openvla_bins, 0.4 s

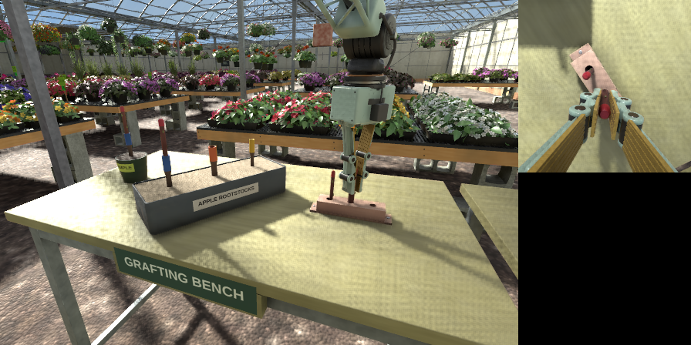R 241 28 707, 2 93 36, 88 -18 44, 14. Camera 1173, -2 -93 -36

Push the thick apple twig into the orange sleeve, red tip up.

122 68 107 127 94 115 0
